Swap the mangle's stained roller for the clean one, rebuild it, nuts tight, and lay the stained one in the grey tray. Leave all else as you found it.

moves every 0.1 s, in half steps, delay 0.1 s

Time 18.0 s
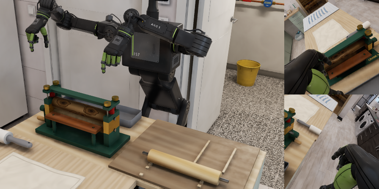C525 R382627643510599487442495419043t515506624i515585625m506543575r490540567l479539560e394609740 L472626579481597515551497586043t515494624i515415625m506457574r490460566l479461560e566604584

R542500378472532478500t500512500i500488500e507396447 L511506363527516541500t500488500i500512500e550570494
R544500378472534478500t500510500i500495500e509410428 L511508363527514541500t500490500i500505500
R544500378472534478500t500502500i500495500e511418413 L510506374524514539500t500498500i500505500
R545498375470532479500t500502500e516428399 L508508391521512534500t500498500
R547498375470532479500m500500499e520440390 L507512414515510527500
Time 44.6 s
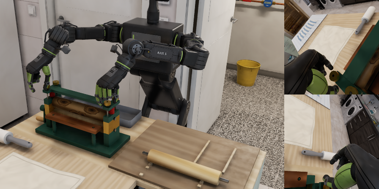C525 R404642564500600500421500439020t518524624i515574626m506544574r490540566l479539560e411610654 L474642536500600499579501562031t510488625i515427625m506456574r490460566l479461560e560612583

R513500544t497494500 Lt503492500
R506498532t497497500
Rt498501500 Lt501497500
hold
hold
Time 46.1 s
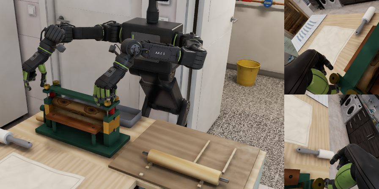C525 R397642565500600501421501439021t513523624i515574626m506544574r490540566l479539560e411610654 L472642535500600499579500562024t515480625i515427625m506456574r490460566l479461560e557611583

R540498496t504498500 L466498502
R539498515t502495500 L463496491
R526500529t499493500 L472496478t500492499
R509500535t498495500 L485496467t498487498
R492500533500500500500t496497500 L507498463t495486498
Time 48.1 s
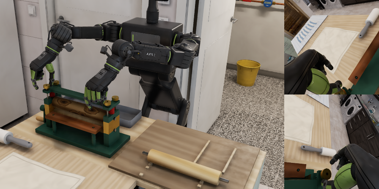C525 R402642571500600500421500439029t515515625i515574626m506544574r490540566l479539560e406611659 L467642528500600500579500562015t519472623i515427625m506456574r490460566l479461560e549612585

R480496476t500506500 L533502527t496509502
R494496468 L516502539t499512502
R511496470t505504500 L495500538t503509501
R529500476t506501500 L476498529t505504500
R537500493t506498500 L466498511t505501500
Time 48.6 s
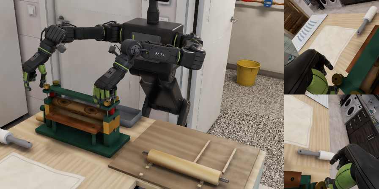C525 R399641564500600500421500439018t512526624i515574626m506544574r490540566l479539560e412610653 L471642535500600499579501562027t512484625i515427625m506456574r490460566l479461560e555612584

R538500513t504495500 L465498490t503498500
R526500531t501493501e482496519 L476498477t501495500
R509498537t499494501 L492498467t498492500
R492498533t496495501 L513498468t496494500
R477500524t495499500 L531500476t493497500
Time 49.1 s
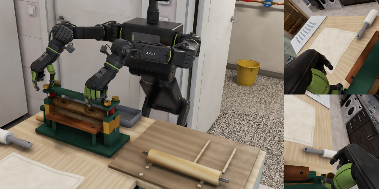C525 R405641569499600500421499439026t519518625i515574626m506544574r490540566l479539560e407610658 L464642531500600500579500562022t520479625i515427625m506456574r490460566l479461560e546611585

R469498508t496502499 L541500492
R468496489t497504499 L544502510t494505500
R480496476t500506499 L536502530t498509501
R494496467t502505500 L526500545t501511501
R511498468t504504500 L513498542t504508501e526496496
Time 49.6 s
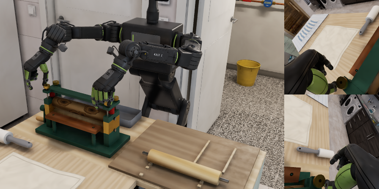C525 R398642567500600501421500439025t510519624i515574626m506544574r490540566l479539560e409610656 L473642532500600499579500562021t510478624i515427625m506456574r490460566l479461560e557612583

R529498476t506502501 Lt504503500
R538498495t506498501 L503498505t502499500
R540498513t504494501 Lt502497500
R532500531t501491501
R519500545t498492501
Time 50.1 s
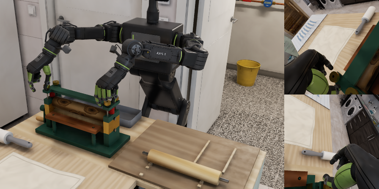C525 R405641564499600500421500439020t518524624i515574626m506544574r490540566l479539560e410610655 L474642535500600499579500562024t515481624i515427625m506456574r490460566l479461560e559612583

R508498539t498495501
R503498520t498499500
Rt498501500
Rt498502500
hold
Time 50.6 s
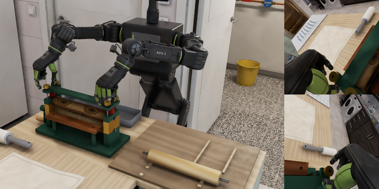C525 R407642571500600500421500439025t516519625i515574626m506544574r490540566l479539560e407611658 L473642536500600499579500562023t515480624i515427625m506456574r490460566l479461560e559612583

hold
R501496504
L501494504
hold
hold
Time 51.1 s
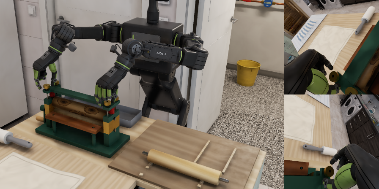C525 R407642571500600500421500439024t515520625i515574626m506544574r490540566l479539560e407611658 L474642536500600499579500562023t515480624i515427625m506456574r490460566l479461560e559612583

hold
R480498503
R460498504
R457498494e502496500
R467498482t501503499
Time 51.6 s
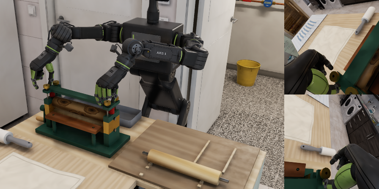C525 R401642571500600501421500439027t513517625i515574626m506544574r490540566l479539560e406611659 L474642536500600499579501562023t515480624i515427625m506456574r490460566l479461560e559612583

R484498471t503504499
R504498466t504503500
R522496474
R536496487
R539498507
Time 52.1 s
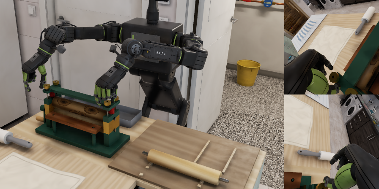C525 R400641563500600500421500439018t516526624i515574626m506544574r490540566l479539560e411610653 L473642536500600500579500562023t515480624i515427625m506456574r490460566l479461560e559612583

R534498522t501494501
R519498534t498493501
R501498539t497494500
R481500532t495496500
R470500520t495500499
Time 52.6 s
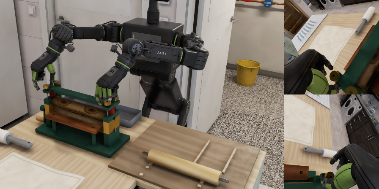C525 R405641569499600500421499439027t518517625i515574626m506544574r490540566l479539560e407611658 L474642536500600499579501562023t515480624i515427625m506456574r490460566l479461560e559612583

R467500500
R471498483t498505499
R487498472t501505500
R502496468t502504500
R520496474t504503500e528492472
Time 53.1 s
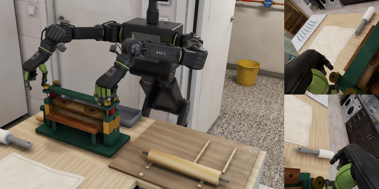C525 R397642566500600501421500439023t511520624i515574626m506544574r490540566l479539560e410611655 L473642536500600499579500562023t515480624i515427625m506456574r490460566l479461560e559612583

R536496487t505500500e520494481
R541498506t505497501e505496495
R536498522t503493502
R519498536t499491502
R501500539t497493501
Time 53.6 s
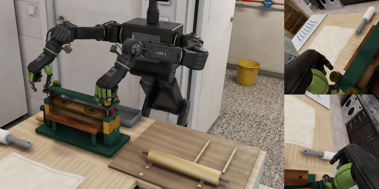C525 R405641565499600500421500439021t519523624i515574626m506544574r490540566l479539560e409610656 L474642536500600500579500562023t515480624i515427625m506456574r490460566l479461560e559612583

R481500532t496496500
R467500518t496499500
R465500500t497502499
R471498484t499504499
R487498472t501505499
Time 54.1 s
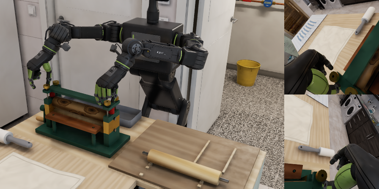C525 R399641570500600500421500439028t512515625i515574626m506544574r490540566l479539560e407610658 L473642536500600499579500562023t515480624i515427625m506456574r490460566l479461560e559612583

R504498468t503504500
R522496474t503503500
R536496487t504500501
R541498506t504497501
R536498522t502494501
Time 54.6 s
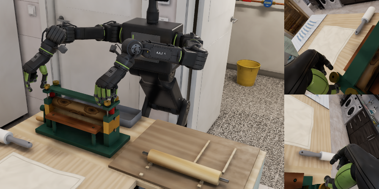C525 R401641563500600500421500439016t516528623i515574626m506544574r490540566l479539560e411610654 L473642536500600500579500562023t515480624i515427625m506456574r490460566l479461560e559612583

R519500536t499491502
R501498539t497493501
R481500532t496495501
R467500518t496499500e487496516
R465500500t497501499
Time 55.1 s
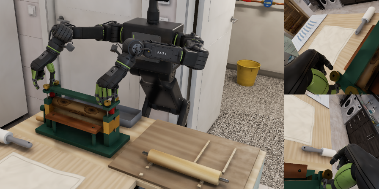C525 R403641570499600500421500439029t516515625i515574626m506544574r490540566l479539560e406610659 L474642536500600499579501562023t515480624i515427625m506456574r490460566l479461560e559612583

R471498484t498504499
R489498472t501505499
R504498468t502504500
R522498474t504504500
R536498487t505500500
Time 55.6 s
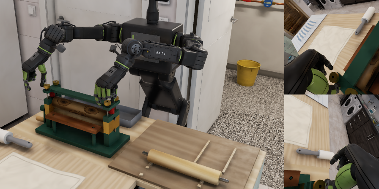C525 R398641565500600500421500439021t512523624i515574626m506544574r490540566l479539560e411610654 L473642536500600500579500562023t515480624i515427625m506456574r490460566l479461560e559612583

R539496507t504497501
R534496522t502494501
R519498536t499492501
R501500539t497493501
R481500532t496496500
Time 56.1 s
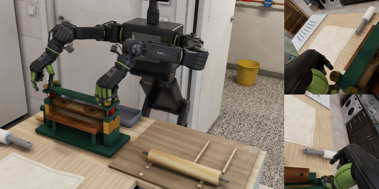C525 R406641567499600500421499439024t519520624i515574626m506544574r490540566l479539560e408610657 L474642536500600499579501562023t515480624i515427625m506456574r490460566l479461560e559612583

R469498518t496499500
R467498500t497502500
R471498483t499504500
R486498470t501505500
R504498468t502504500
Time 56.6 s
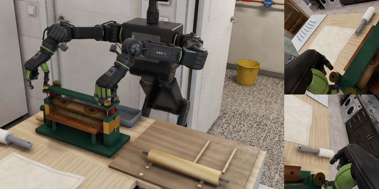C525 R397641568500600500421500439026t512518625i515574626m506544574r490540566l479539560e408611657 L473642536500600499579500562023t515480624i515427625m506456574r490460566l479461560e559612583

R523498476t504503500
R536496487t505500500
R539496507t504497500e505492495
R536498522t502494501
R519498536t499492501
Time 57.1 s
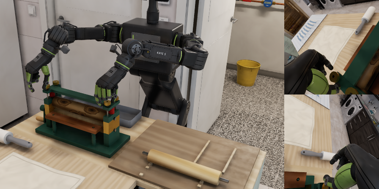C525 R404641564500600500421500439018t518526624i515574626m506544574r490540566l479539560e411609654 L474642535500600500579500562023t515480624i515427625m506456574r490460566l479461560e559612583

R501498539t497493501
R481498532t496496500
R469500518t496499500
R467500500t497502500
R471498483t499505500
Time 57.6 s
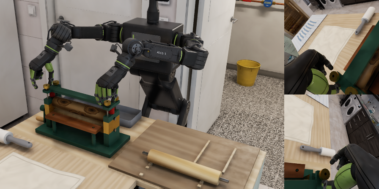C525 R401641571500600500421500439029t514515625i515574626m506544574r490540566l479539560e406611659 L474642536500600499579500562023t515480624i515427625m506456574r490460566l479461560e559612583

R486498470
R502498468t503504499
R523498476t504503500
R536496487t505500500
R538496505
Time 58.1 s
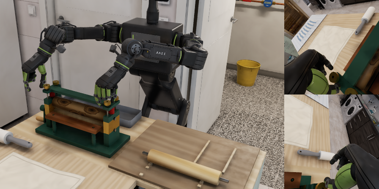C525 R400641563500600500421500439018t514525624i515574626m506544574r490540566l479539560e411610653 L473642536500600500579500562023t515480624i515427625m506456574r490460566l479461560e559612583

R536498522t502494501
R527498541t499492501
R516498548t498493501e474500527
R504498534t497496500e483496521
Rt498499500
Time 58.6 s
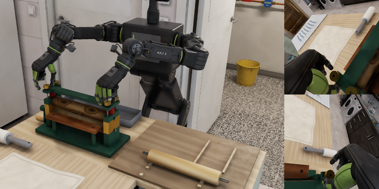C525 R407641570499600500421499439025t517519625i515574626m506544574r490540566l479539560e406610659 L474642536500600499579501562023t515480624i515427625m506456574r490460566l479461560e559611583

Rt498501500
R504498499t499502500
hold
hold
R480498503
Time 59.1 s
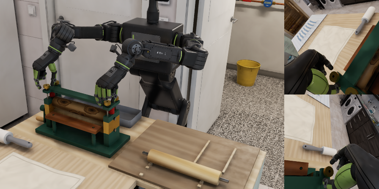C525 R407641571500600500421500439024t515520625i515574626m506544574r490540566l479539560e407610659 L474642536500600500579500562023t515480624i515427625m506456574r490460566l479461560e559612583

R461500501
R459500492
R467498482t501504500
R484498469t503505500
R504498466t504504500
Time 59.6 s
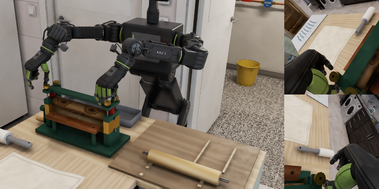C525 R398641568500600500421500439024t513519625i515574626m506544574r490540566l479539560e408610657 L473642536500600499579500562023t515480624i515427625m506456574r490460566l479461560e559612583

R524498473
R536496487t504499500
R539496507t503496500
R534498522t501494501
R519498534t498493501
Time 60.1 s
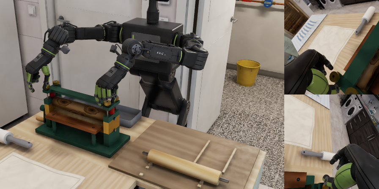C525 R404641564500600500421500439019t519524624i515574626m506544574r490540566l479539560e411610654 L474642536500600500579500562023t515480624i515427625m506456574r490460566l479461560e559612583

R501498537t497495501
R483498529t496497500
R469500518t496500499
R467500500t497503499e499498502
R471498483t499505499e513492486
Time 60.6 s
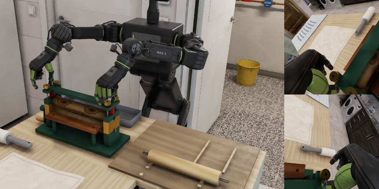C525 R401642571500600500421500439029t514515625i515574626m506544574r490540566l479539560e406611659 L474642536500600499579501562023t515480624i515427625m506456574r490460566l479461560e559612583

R486496470t501506500
R502496467t503505500
R522496474t504503500
R536496487t505500500
R539498507
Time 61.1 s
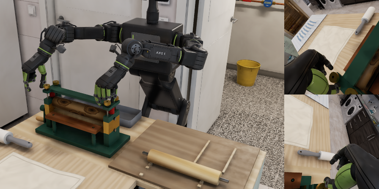C525 R400641563500600500421500439019t514525624i515574626m506544574r490540566l479539560e412610653 L473642536500600500579500562023t515480624i515427625m506456574r490460566l479461560e559612583

R534498522t501495501
R517498535t499494501
R501498537t498494501
R481500530t497497501
R469500518t497500500
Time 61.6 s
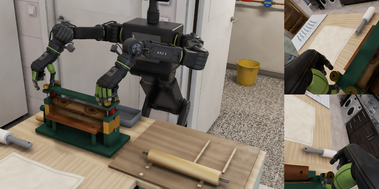C525 R405641569499600500421499439026t518518625i515574626m506544574r490540566l479539560e407611658 L474642536500600499579501562023t515480624i515427625m506456574r490460566l479461560e559612583

R465498500t497503500
R469498483t498506500
R484498471t501506500
R502498467
R522498474t504503500
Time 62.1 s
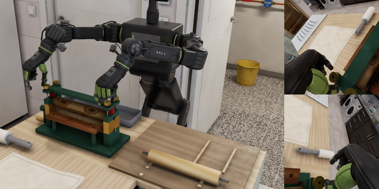C525 R397641566500600501421500439022t511521625i515574626m506544574r490540566l479539560e410611655 L473642536500600499579500562023t515480624i515427625m506456574r490460566l479461560e559612583

R535496485t505500500
R538496505t504497500e505494497
R534498522t502495500
R519498534t499493500
R501498539t497494500
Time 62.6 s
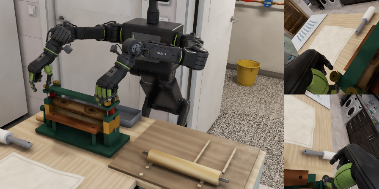C525 R406641565499600500421500439021t519523624i515574626m506544574r490540566l479539560e409610656 L474642536500600499579501562023t515480624i515427625m506456574r490460566l479461560e559612583

R481498530t496497500
R469498516t496499500
R467500498t497503500
R469500483t499505500
R484498471t502506500
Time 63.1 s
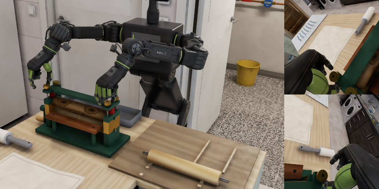C525 R399641570500600500421500439028t512516624i515574626m506544574r490540566l479539560e407611658 L473642536500600499579500562023t515480624i515427625m506456574r490460566l479461560e559612583

R502496468t504505500
R522496474t504503500
R536496487t504500500
R538498505
R534498522t502494501
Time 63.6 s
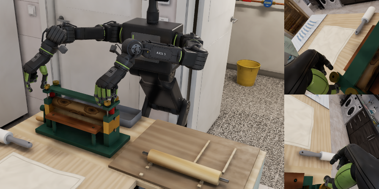C525 R402641563500600500421500439017t516527623i515574626m506544574r490540566l479539560e412610653 L474642536500600500579500562023t515480624i515427625m506456574r490460566l479461560e559612583

R519498534t499493501
R501498539t498493501e477498524
R481498532t496496500
R469498518t496499500
R467500498t496502500
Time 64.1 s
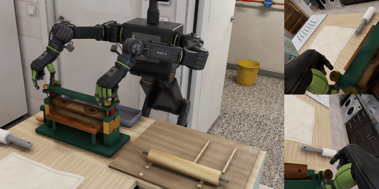C525 R403641570499600500421500439029t517515625i515574626m506544574r490540566l479539560e406610659 L474642536500600499579501562023t515480624i515427625m506456574r490460566l479461560e559612583

R469500483t498505500
R484498471t501506500
R502498468t503506500
R522496474t504504500
R535496485t505500500
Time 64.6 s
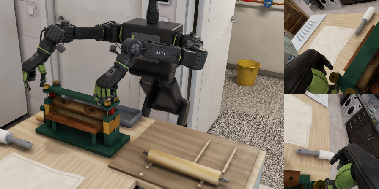C525 R398642564500600501421500439021t512523624i515574626m506544574r490540566l479539560e411610654 L473642536500600500579500562023t515480624i515427625m506456574r490460566l479461560e559612583

R538498505t504497500
R534498522t502495500
R519498536t500494501
R501498539t498495501
R481498530t497497500
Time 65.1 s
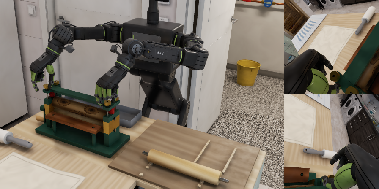C525 R406641567499600500421499439024t519520624i515574626m506544574r490540566l479539560e408611657 L474642536500600499579501562023t515480624i515427625m506456574r490460566l479461560e559612583

R469498516t496499500e489496513
R465498499t497503499
R467498483t498506500
R486498470t501506500
R504498468t503505500
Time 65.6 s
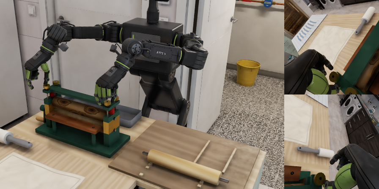C525 R398641568500600500421500439026t511518624i515574626m506544574r490540566l479539560e408610657 L473642536500600499579500562023t515480624i515427625m506456574r490460566l479461560e559612583

R522498474t505503500
R535496485t505500500
R538496505t504496501
R536498522t502494501
R524498539t499493501
